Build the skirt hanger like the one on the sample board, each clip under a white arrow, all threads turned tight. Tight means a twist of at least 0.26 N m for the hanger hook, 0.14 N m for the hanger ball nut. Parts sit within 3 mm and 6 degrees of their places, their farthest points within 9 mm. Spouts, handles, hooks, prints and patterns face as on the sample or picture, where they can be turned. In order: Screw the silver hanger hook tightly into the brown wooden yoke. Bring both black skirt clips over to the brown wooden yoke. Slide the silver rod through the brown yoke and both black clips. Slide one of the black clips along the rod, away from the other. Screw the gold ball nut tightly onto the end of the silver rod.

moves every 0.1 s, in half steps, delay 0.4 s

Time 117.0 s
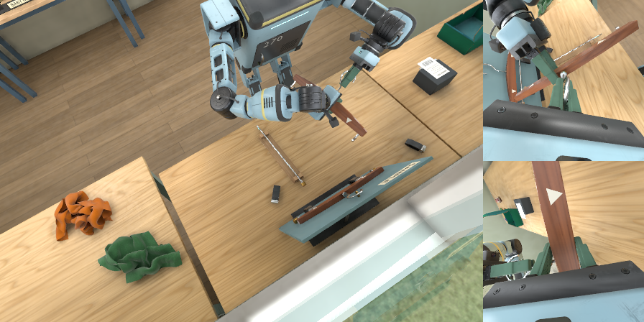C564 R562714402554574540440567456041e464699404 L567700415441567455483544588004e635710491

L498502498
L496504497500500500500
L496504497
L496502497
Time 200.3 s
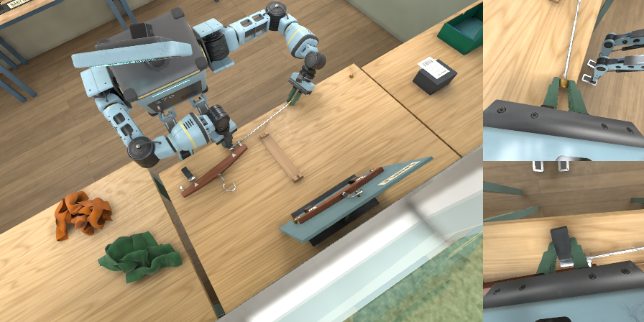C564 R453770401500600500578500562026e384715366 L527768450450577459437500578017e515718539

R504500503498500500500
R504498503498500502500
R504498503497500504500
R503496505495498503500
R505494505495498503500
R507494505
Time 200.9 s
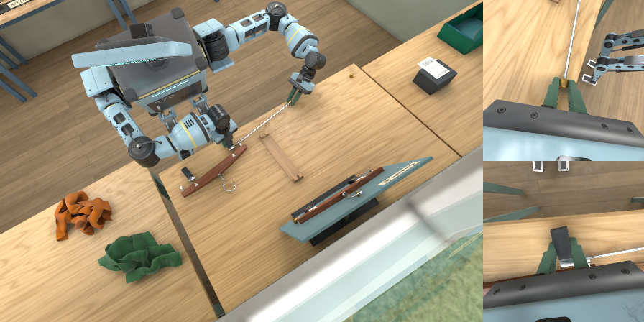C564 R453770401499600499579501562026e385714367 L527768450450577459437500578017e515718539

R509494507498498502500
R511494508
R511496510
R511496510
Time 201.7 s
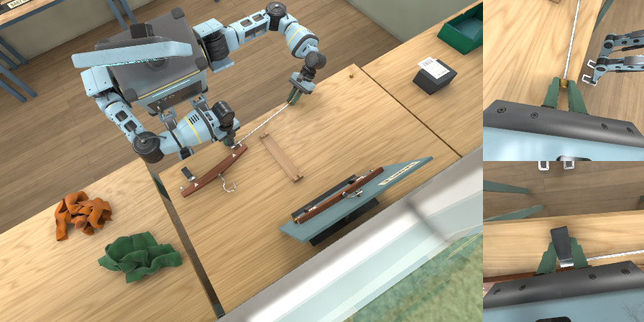C564 R454769402494600496578507562026e390713370 L527768450450576459437500578017e515718539

hold
hold
R503496505503498496500
R503498505
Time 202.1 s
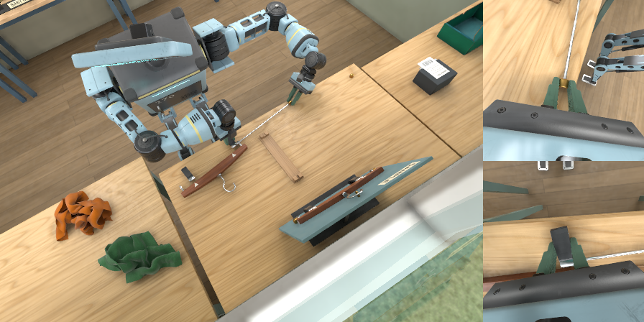C564 R456769403494600496578507562026e390713371 L527768450450576459437500578017e515718539

R503498505503498494500
R505500505505498493500 L495500495
R505500505505500493500 L491500493
R505500505505498493500 L487500490
R505500505 L480500483
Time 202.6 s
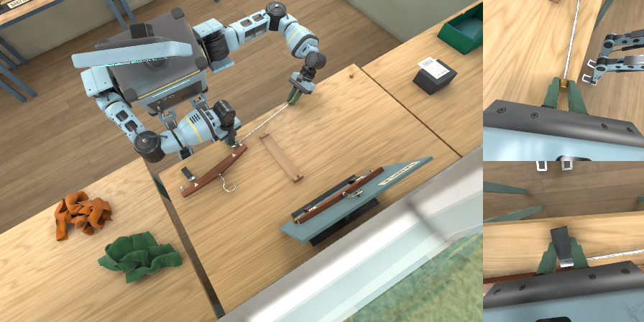C564 R456769403496600497579505562026e390713370 L527768450450576459437500578017e515718539

L471500478
R503500505 L462500470
L456500465
L451500461
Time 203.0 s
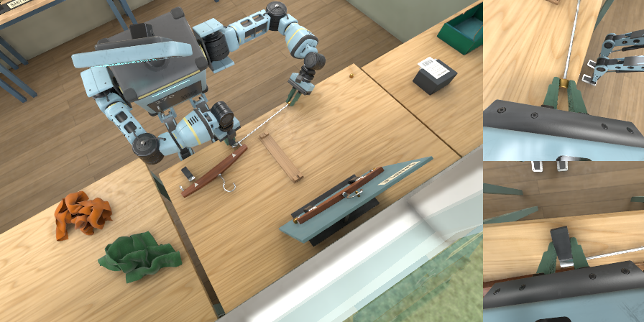C564 R456770403499600499579501562026e388714369 L525768449450577459437500578017e515718538

L449500460
L449500460
L449500460
L455500463
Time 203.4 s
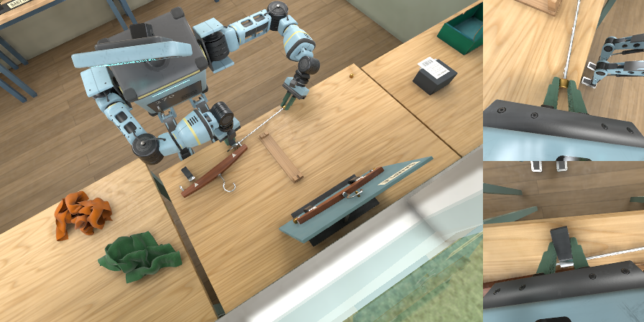C564 R456770403499600499579501561026e388714369 L517768442450577460437500578017e517716536

L462500468
L471500478
L480500485
L487500492
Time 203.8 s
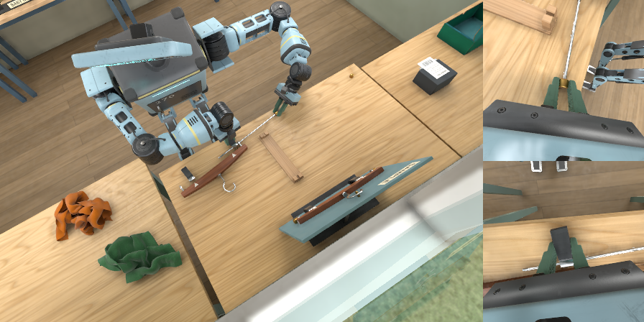C564 R456770403499600500579501561026e388714369 L508768435450577460437500578017e520714532

hold
hold
hold
R503498505500498498515
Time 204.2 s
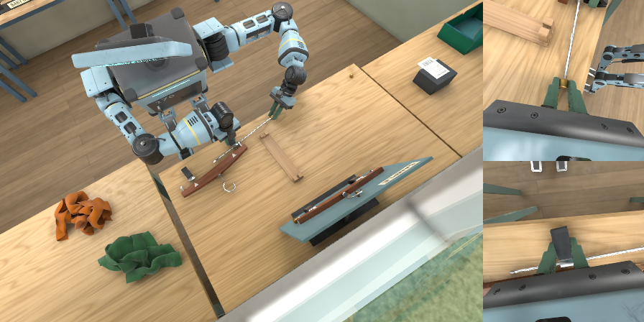C564 R456770404499600500579501562026e388714369 L504768432450577460437500578017e521713530

hold
hold
hold
R500498498 L500500500
R500494498
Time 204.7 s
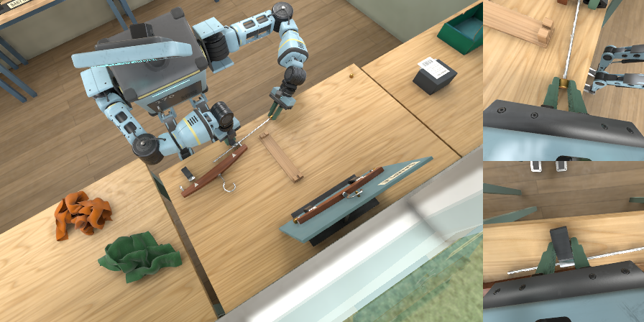C564 R456770404500600500578500562041e388714369 L503768432450577460437500578017e521713529

R500486500
R500478500
R496472497 L498500498
R489468490 L497500495
R475472478 L491500493
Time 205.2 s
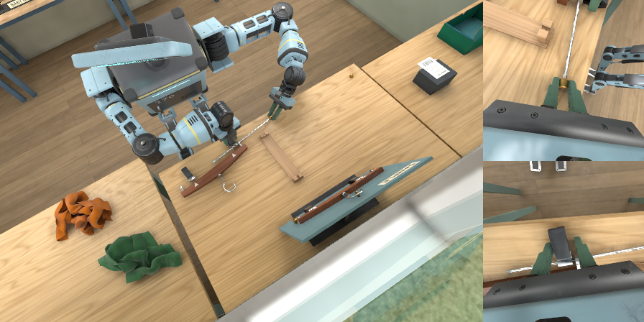C564 R456769404500600500578500562041e388714369 L503768432450577460437500578017e521713529

R456480465 L484500488
R438490451 L477500480
R426496441 L473500478
R418500436 L471500478
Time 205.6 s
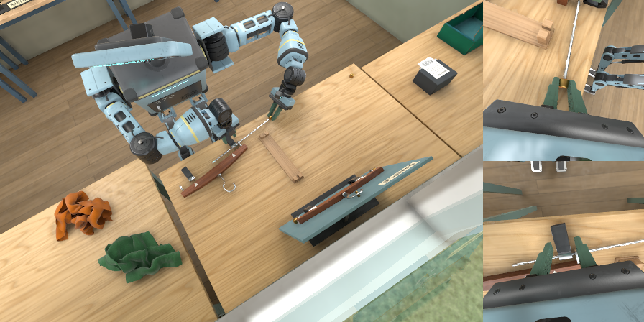C564 R455763403501600500578500562041e385710367 L503768431450577460437500578017e522713529

R417500433 L471500478
R417500433 L471500478
R415500433e403496474 L471500478
R417502433e402494480 L471500478
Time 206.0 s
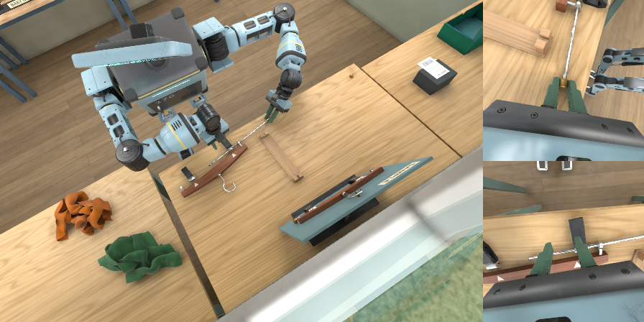C564 R441761392501600500578500562041e369710357 L498768427450577460437500578017e524712525

R422504436 L469500475
R433506446 L471500478498502502500
R449506460 L477500480
R467510475 L482500485
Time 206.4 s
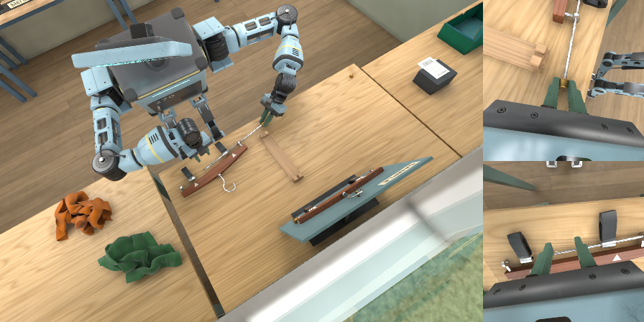C564 R423761377501600500578500562041e348710351 L492768422451577460437500578017e526710519

R484510488 L487500490
R495506493 L493500495
R500502498
hold
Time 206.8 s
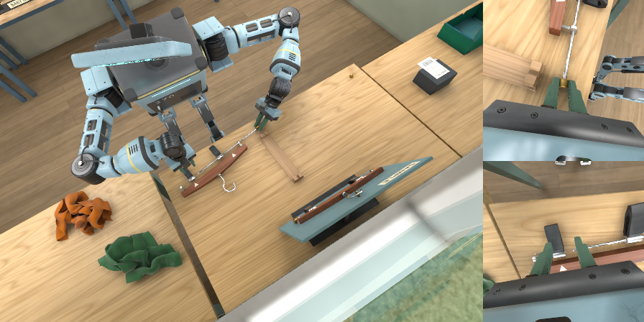C564 R410762367501600500578500562041e334711350 L486768418450577460438500578017e528710513

hold
R500500500
R500502500
R500506500
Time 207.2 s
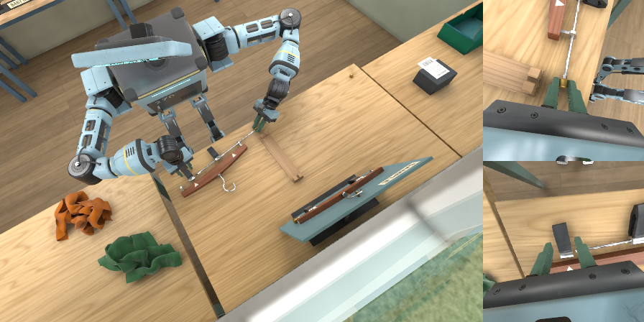C564 R409763366500600500578500562041e333711350 L485768417450577460438500578017e529709512

R500514498
R498524498
R498528498
R500524498
R500516500
hold
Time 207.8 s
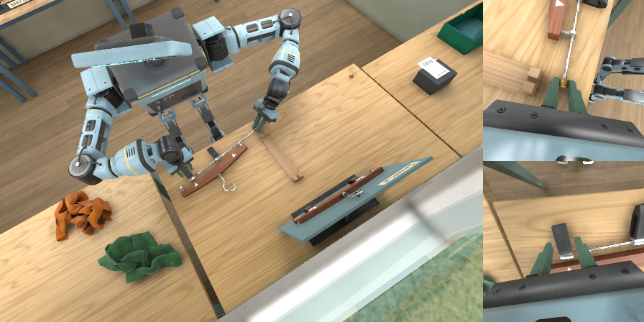C564 R409765366500600500578500562041e333713350 L485768417450577460438500578017e529709512

R500502500
hold
R500500500502500500460
hold
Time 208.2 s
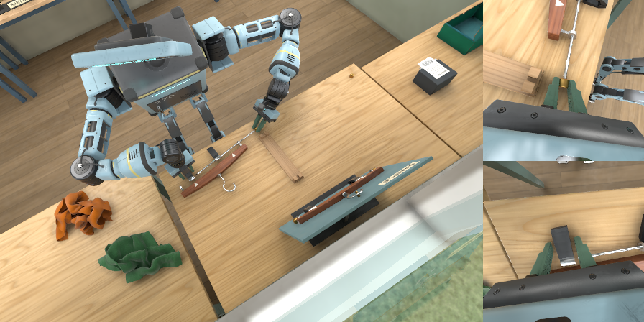C564 R408770365500600500578500562041e333715350 L485768417450577460438500578017e529709512

hold
hold
hold
hold
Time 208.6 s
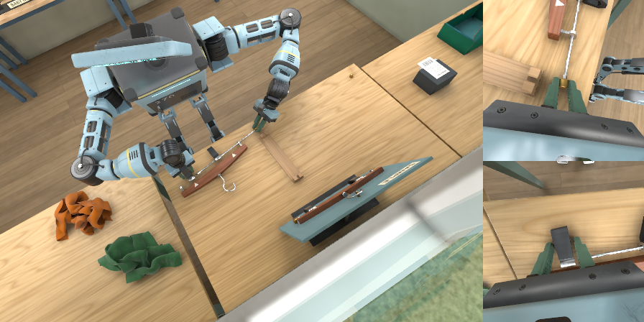C564 R408770365500600500578500562027e333715350 L485768417450577460438500578017e529709512

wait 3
R500498500
R497498504
R497500506
R497502504
R500504500
hold
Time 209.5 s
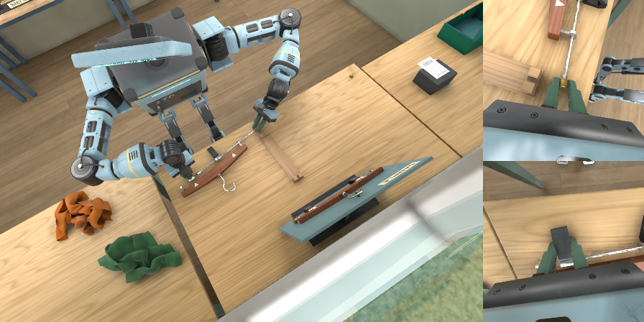C564 R408770366500600500578500562026e333715350 L485768417450577460438500578017e529709512

R500502500
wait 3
R502502502
R503502505
R507502505
R507502505
R509502507
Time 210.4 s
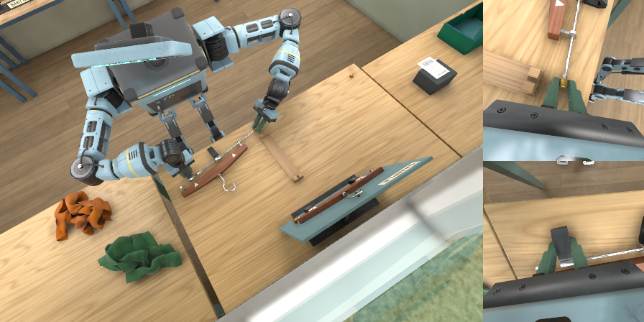C564 R408770366500600500578500562026e333715350 L485768417450577460438500578017e529709512

R507502507
R507502505
R506502503
R504502503
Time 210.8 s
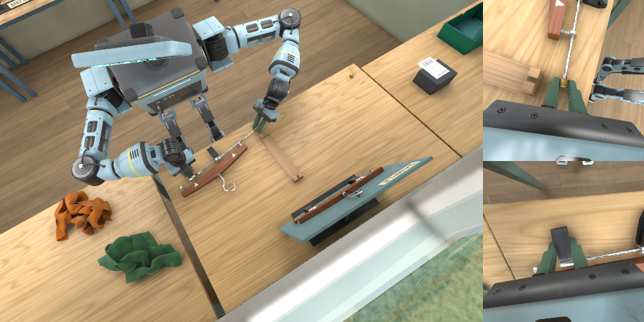C564 R409770367500600500578500562026e335715350 L485768417450577460438500578017e529709512

hold
hold
R502502500498500502500
hold
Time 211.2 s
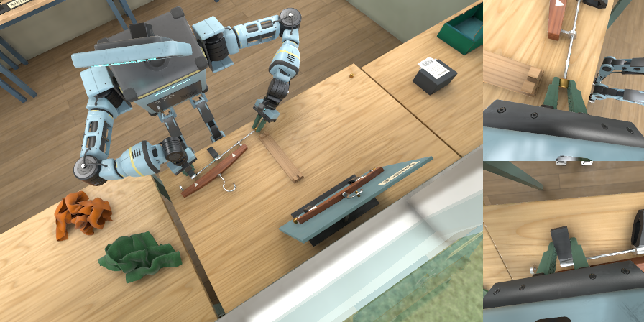C564 R411770368500600500578500562026e336715350 L485768417450577460438500578017e529709512

R502500502497500504500
R502498502497500504500
R504496503495500505500
R504494503495500505500
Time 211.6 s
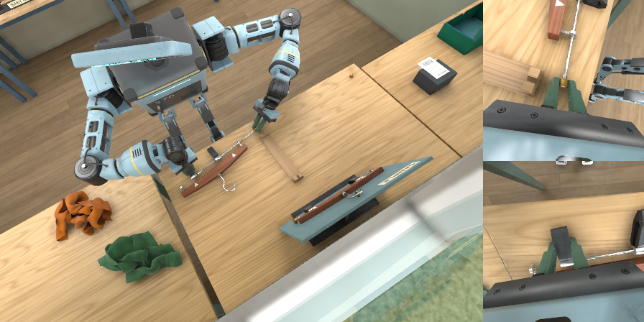C564 R411770369500600500578501562026e337715350 L485768417450577460438500578017e529709512

R506494503
R505496505498500502500
R507498505
R507500505
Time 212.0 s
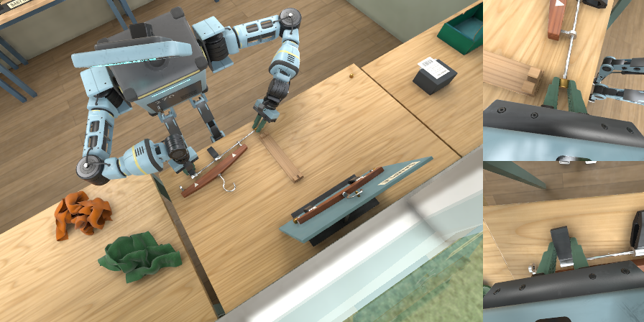C564 R411769369496600497578505562026e340714350 L485768417450577460438500578017e529709512

R505500505
R503498505
hold
hold
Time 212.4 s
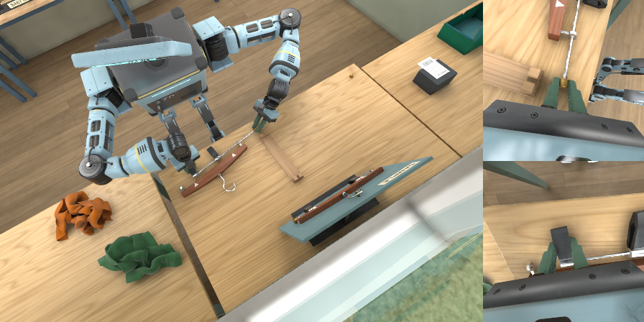C564 R413769370495600496578506562026e342714351 L485768417450576460438500578017e529709513

L500500500
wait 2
R500500500500500498500
R500500500502500498500
R502502500503500496500 L498500500
R502502500503500496500 L498500498
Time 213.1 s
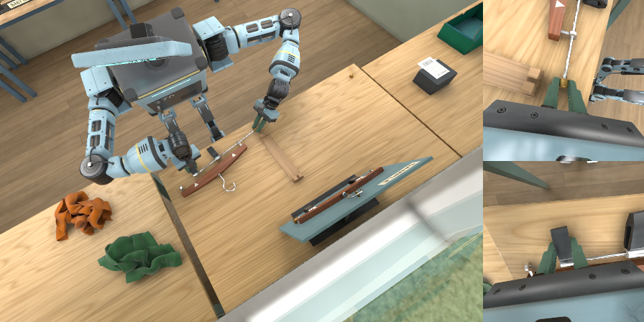C564 R413769371495600496578506562026e343714351 L485768417449576460438500578017e529709513

R500500500503500494500 L495500495
R498500498505500495500 L491500493
R495502495 L485500490
R489502490502500498500 L482500485
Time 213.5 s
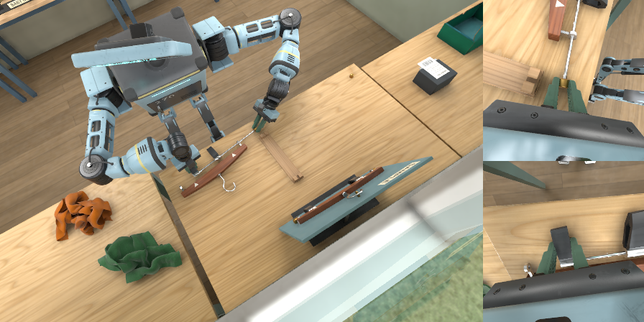C564 R413769371497600498578504562026e341715351 L485768417450577460438500578017e529709512

R488502488 L478500483
R488502488 L475500480
R488502486 L471500478
R486502486 L469500477
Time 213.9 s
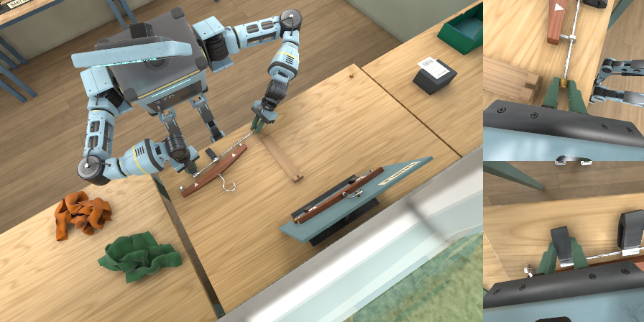C564 R412769370500600500578500562026e338715350 L482768414450577460438500578017e530709509

R488502486 L471500478
R490502488 L475500480
R493500493 L478500483
R497500495 L484500488
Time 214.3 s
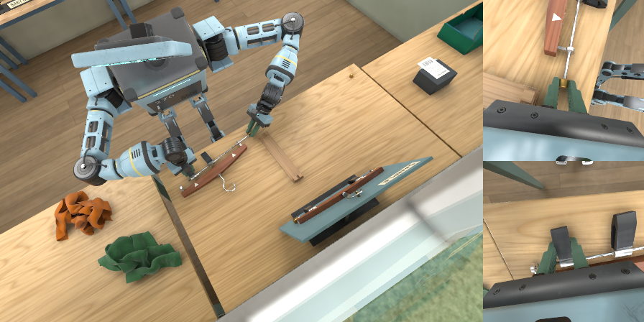C564 R410770367500600500578500562026e335716350 L476768410450577460437500578017e531708502

R498500498 L491500495
hold
hold
hold
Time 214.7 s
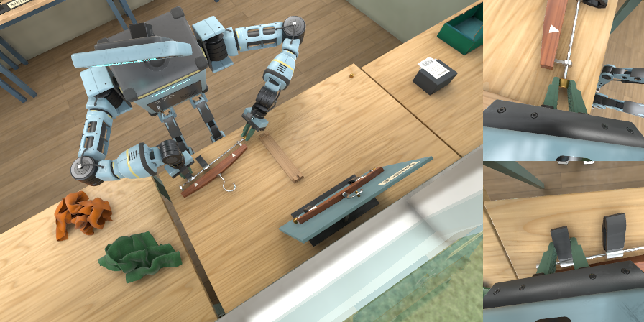C564 R408770365500600500578500562026e333716351 L472768406451577460437500578017e532707496

L498500500
L496500497
L495500495
L493500495
L493500495
L491500495
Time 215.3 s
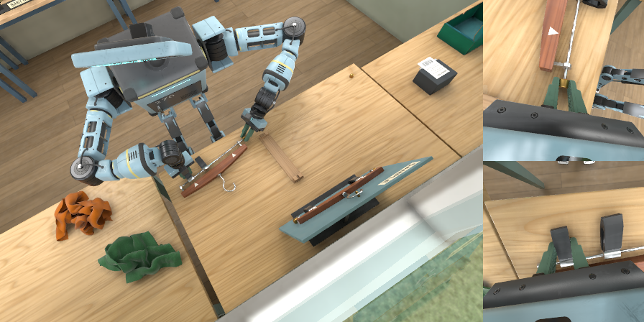C564 R408770365500600500578500562026e332716350 L471768406451577460437500578017e532707495

L489500492
L489500492e500492484
L491500493
L491500495
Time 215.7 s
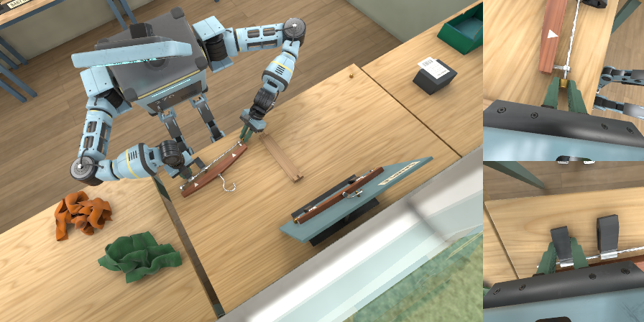C564 R408770365500600500578500562026e332716351 L470768405451577460437500578017e532707493

L491500495
L491500495
L493500495
hold
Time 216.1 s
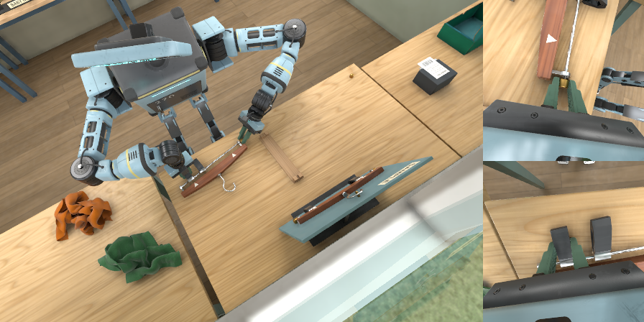C564 R408770365500600500578500562026e332716350 L468768403451577460437500578017e532706490

hold
L498500500
hold
hold
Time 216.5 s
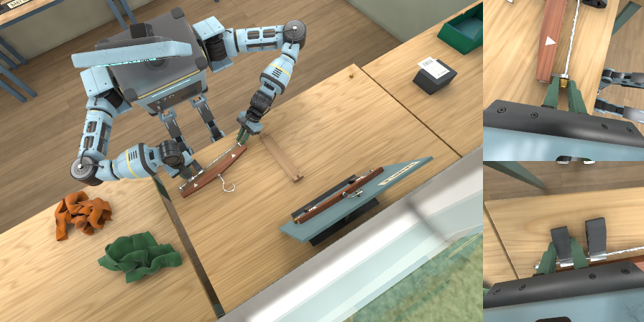C564 R408770365500600500578500562026e332716350 L467768402451577460437500578017e532706488

hold
R502500498
L498500500
hold
L496500499
R500500498
L496500499
hold
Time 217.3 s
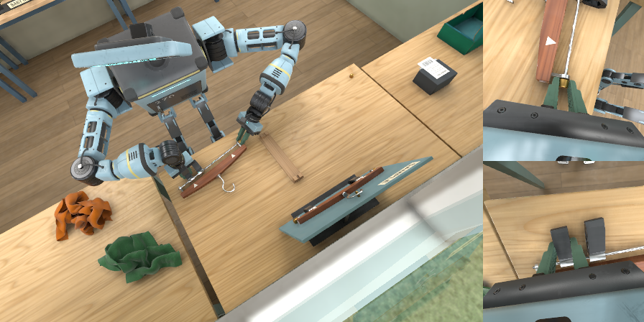C564 R408770365500600500578500562026e333716350 L467768402451577460437500577017e532706488

L496500499
hold
L498500500
hold
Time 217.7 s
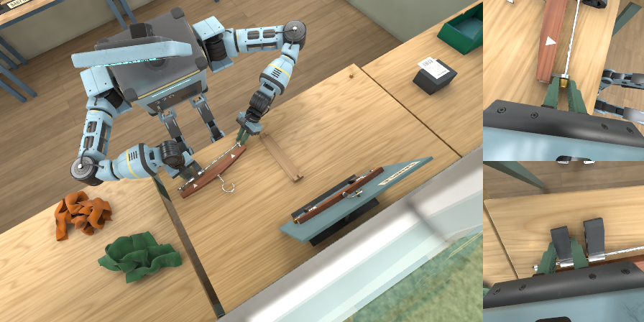C564 R408770364500600500578500562026e333716350 L466768402451577459437500577017e532706487

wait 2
R500500498
R497500495
R495500495
hold
R498500498
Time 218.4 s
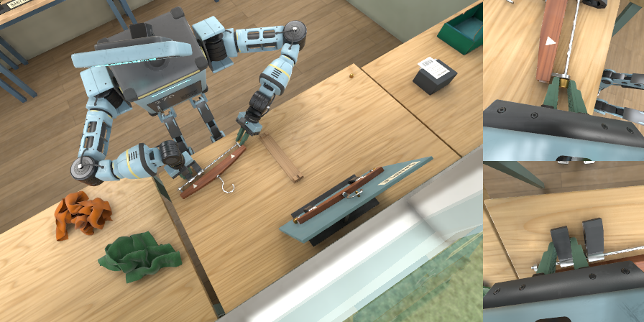C564 R408770364500600500578500562026e333716350 L466768401451577459437500577017e532706487

hold
hold
hold
R500500500500500500515
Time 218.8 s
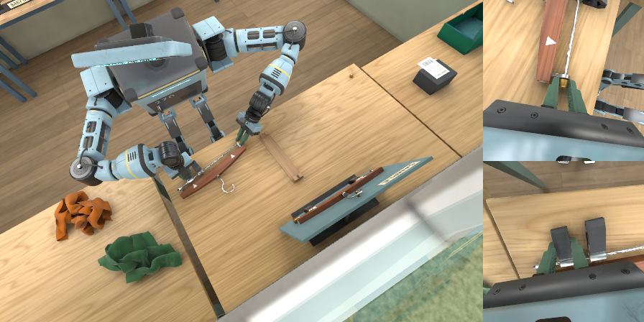C564 R407770364500600500578500562026e332716351 L466768401451577459437500577017e532706487

hold
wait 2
R500498500
R500494500
R500488500
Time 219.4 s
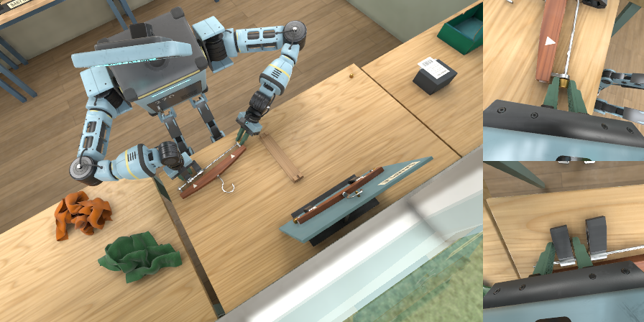C564 R407770364500600500578500562041e331716351 L466768402450577460437500578017e532706487

R500480500e500480498
R502472502e502478498
R505468505
R514472512
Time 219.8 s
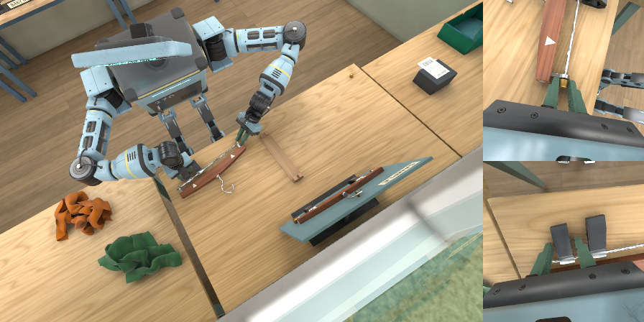C564 R407769364500600500578500562041e332715350 L466768402450577460438500578017e532706487

R523480520
R533488527
R540498532500498500500
R538504532
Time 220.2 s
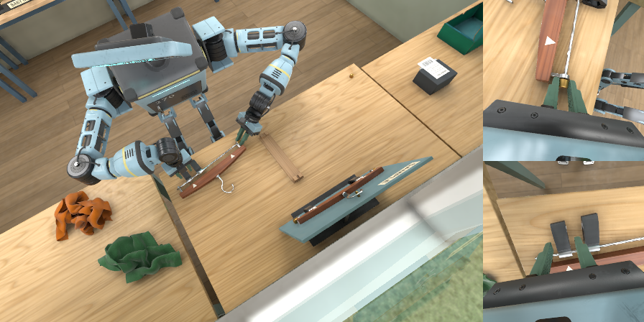C564 R408763365500600500578500562041e333711350 L466768402450577460438500578017e532706487

R529508526
R518510517
R509510507
R504506503
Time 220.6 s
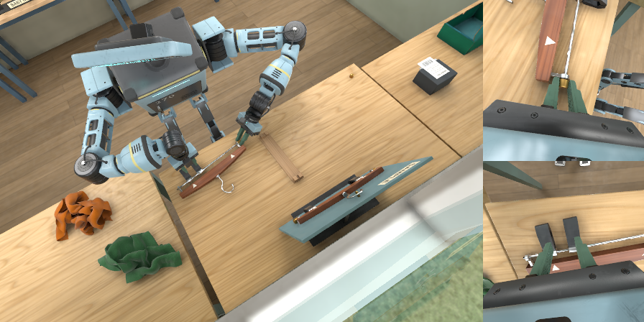C564 R416761371500600500578500563041e342711350 L466768402450577460438500578017e532706487

R502502500
hold
hold
R496506499
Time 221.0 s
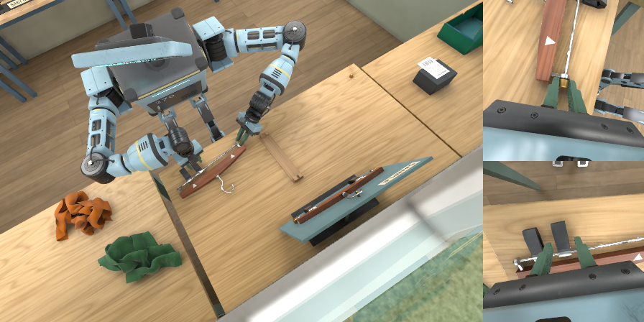C564 R419763373500600500578500563041e345712351 L466768402450577460438500578017e532706487

R494512499500502500500
R494522499
R494528499500502500500
R496526499
R498518500
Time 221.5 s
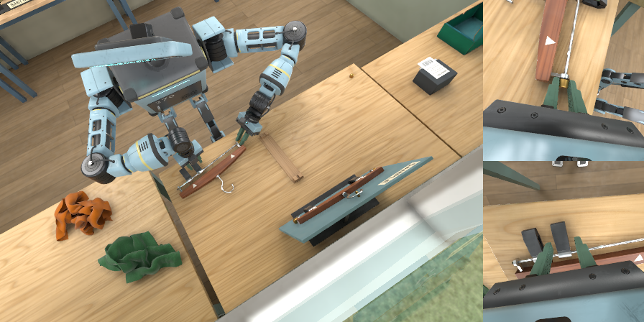C564 R418765373500600500578500563041e345712351 L466768402450577460438500578017e532706487

R500510500
hold
hold
R500500500500500500460
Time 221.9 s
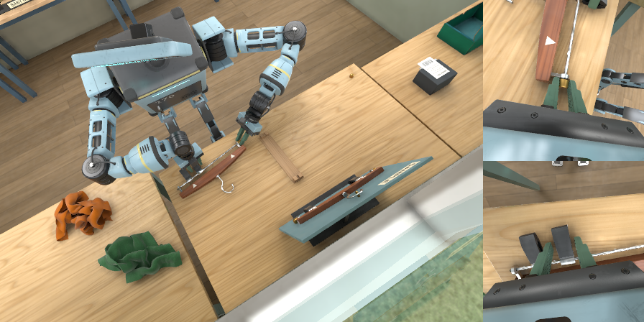C564 R417770373500600500579500562041e344715351 L466768402450577460438500578017e532706487

hold
hold
hold
hold
hold
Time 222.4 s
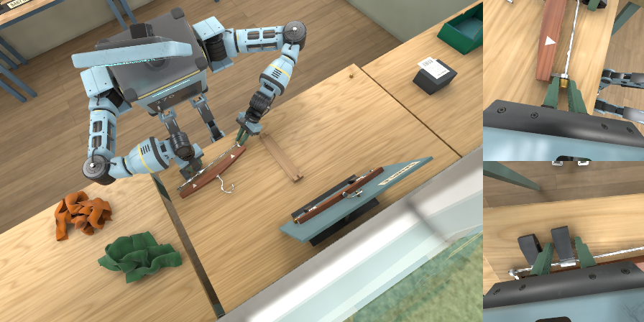C564 R417770373500600500579500562033e344716351 L466768402450577460438500578017e532706487

R507500505
R514500512
R525500522
R536500529
R547500539
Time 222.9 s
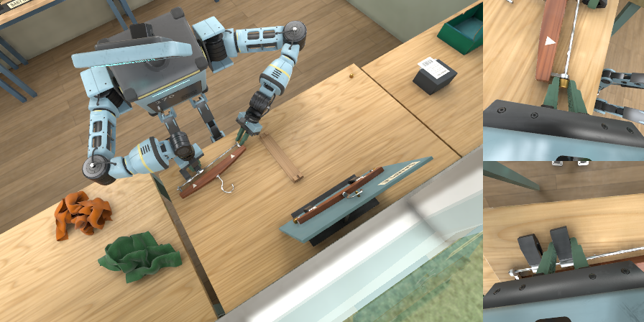C564 R418770373500600500579500562026e344716351 L466768402450577460437500578017e532706487

R552500544
R556500546e566498518
R556500546e564494519
R556500548
